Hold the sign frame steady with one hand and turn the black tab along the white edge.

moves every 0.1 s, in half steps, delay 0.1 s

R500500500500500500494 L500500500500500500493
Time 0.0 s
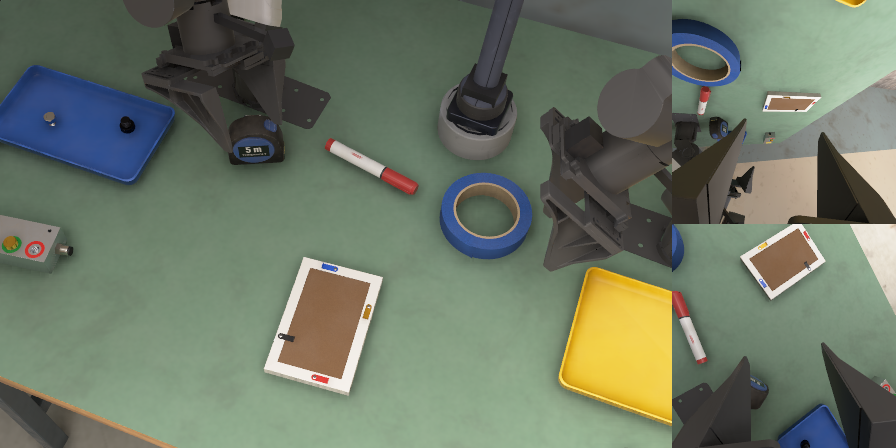C559 R475691389515590460438477425075 L553689357434575493486479403075

R503500492499492504500 L492500497504494501500
R506500480500478510489 L480500494512484503486
R511502459500458522500 L457504485526470508500
R516506431498434535488 L430506474540454513485
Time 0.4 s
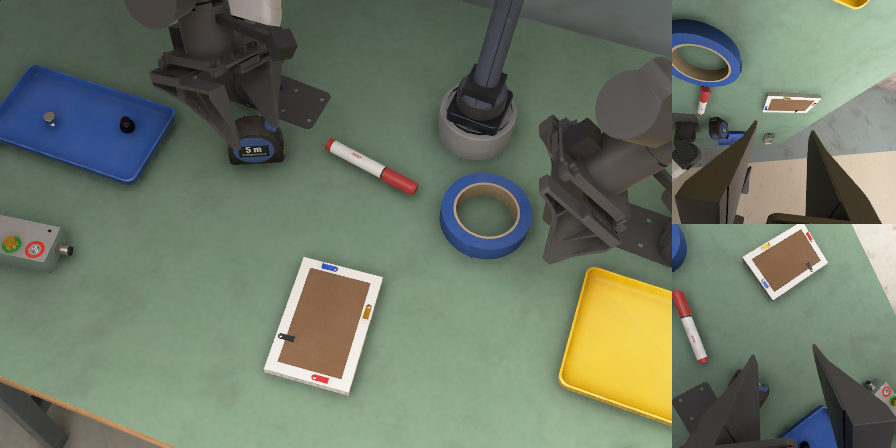C559 R477692389517591463442479421058 L552690357435576493489482402054

R515506406493416546500 L405506465551440520500
R517508390487406551488 L387502464560432526486
R517514386484400555500 L374500465562428530500
R517522386485398558480 L364498465564426534475
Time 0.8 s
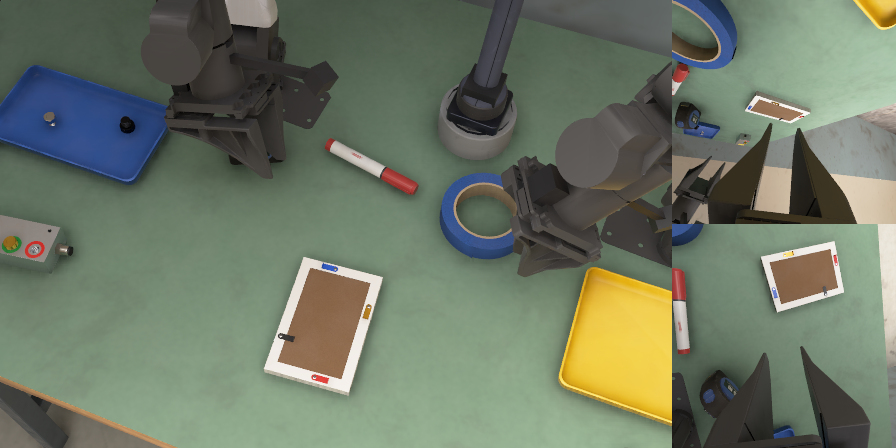C559 R481694380516594471475475406034 L544696353437577493513501401025

R518530389485394558500 L361504466565426537500
R516534392485392558500 L362514464565424537500
R513542395485392558500 L365520464567424536500
R512546397488392557500 L369524464567426536500
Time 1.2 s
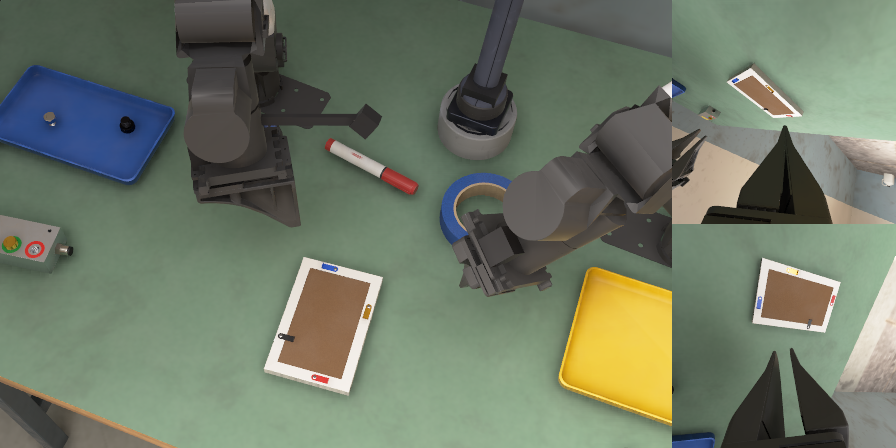C559 R485698366508596474525473407014 L529701349433574492542529414000

R512550401488390557500 L381532465570426536500
R509554405491390556500 L393540466571426534500
R504556416490394554500 L408542471570430533500
R497554430492402550500 L425546478565438529500
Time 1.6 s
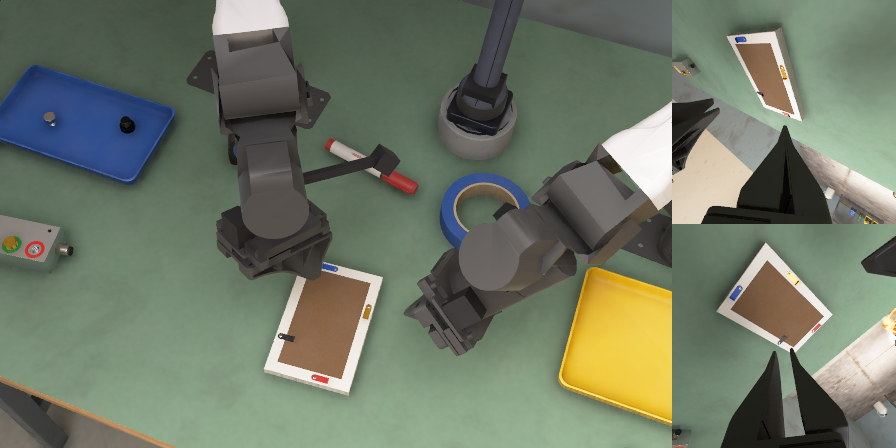C559 R489706354499596473569481430014 L515707344428568490561555443000

R491544446492416543500 L444538483558448525500
R489532456492430536500 L459524486547458523500
R490518464491448528500 L470510487534468521500
R493508468492466519500
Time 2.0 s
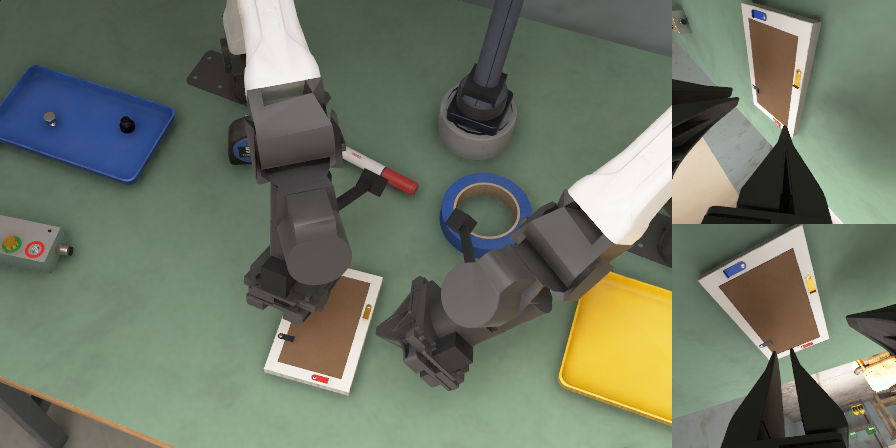C559 R489713349493596471592495461014 L508714342425565488566571473000

hold
L492502497510494507500
hold
hold
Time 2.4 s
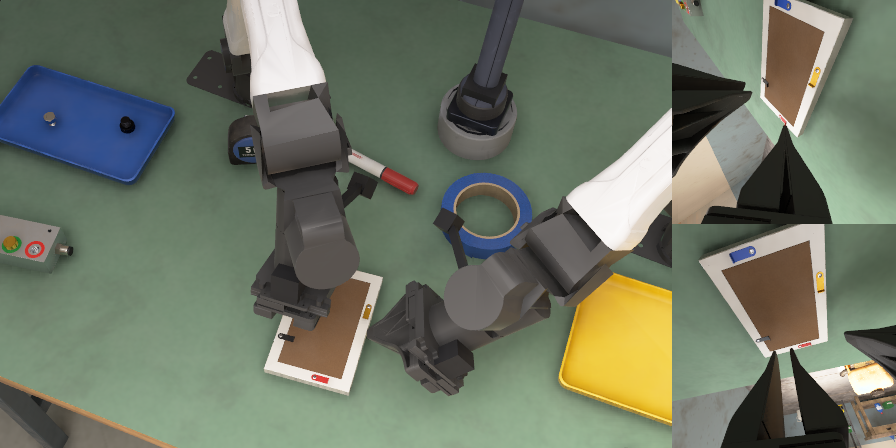C559 R489714347492595469595498470014 L506713341422561487563575481000

R496504478496492502500 L490506493507498505500
R486508471497490501500 L474500482507496512500
R478518465498488499500 L467510477510494514500
R472526464500486500500 L469528481511492512500
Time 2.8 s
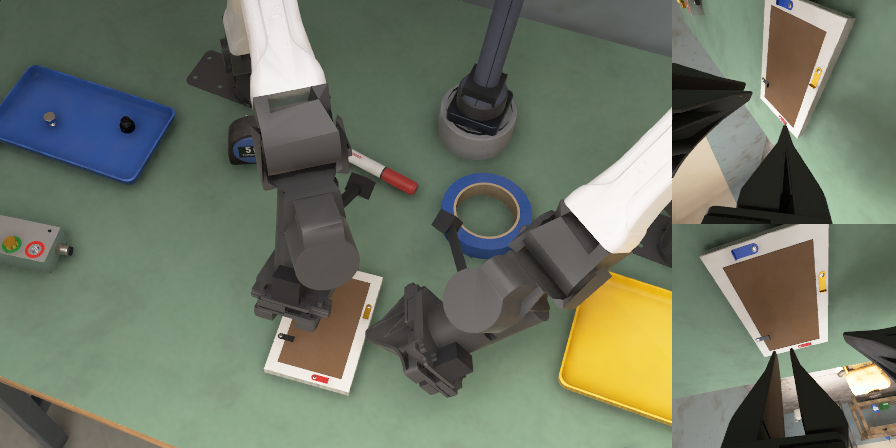C559 R488714347491595469596499471014 L505714341422561487562576482000

R469532464502488501500 L476538486512492511500
R474534468502488501500 L481538492
R482538476503490502500 L489536495508496506500
R487544487506490502500 L498536499
